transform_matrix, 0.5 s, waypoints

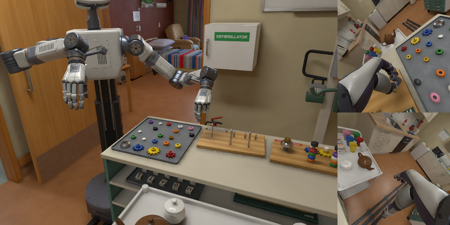R 624 20 329, 0 0 -100, 100 0 0, 96, tips 15 -12 123, 21 106 124, 4 106 125, -13 107 122, -28 104 102. L 402 529 135, 0 -1 -100, -88 47 0, 13, tips 15 -34 124, 24 -62 125, 7 -61 125, -10 -40 57, -21 -40 52. Base. Camera 1531 250 640, -92 10 -39, 11 99 -2
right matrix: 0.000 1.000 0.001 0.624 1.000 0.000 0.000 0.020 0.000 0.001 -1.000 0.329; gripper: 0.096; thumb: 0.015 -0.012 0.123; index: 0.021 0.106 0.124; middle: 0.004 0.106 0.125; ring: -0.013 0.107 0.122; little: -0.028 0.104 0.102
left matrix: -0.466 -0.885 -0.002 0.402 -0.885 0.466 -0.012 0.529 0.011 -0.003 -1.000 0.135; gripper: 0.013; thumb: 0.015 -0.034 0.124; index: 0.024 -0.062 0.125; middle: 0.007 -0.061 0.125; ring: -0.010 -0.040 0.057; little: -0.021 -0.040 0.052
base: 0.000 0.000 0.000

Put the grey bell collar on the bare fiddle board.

right matrix: 0.000 1.000 0.000 0.625 1.000 0.000 0.000 0.021 0.000 0.000 -1.000 0.329
left matrix: -0.299 -0.954 -0.002 0.431 -0.954 0.299 0.000 0.595 0.000 0.002 -1.000 0.128; gripper: 0.000; thumb: 0.015 -0.041 0.122; index: 0.023 -0.057 0.124; middle: 0.007 -0.058 0.124; ring: -0.010 -0.043 0.056; little: -0.021 -0.041 0.051
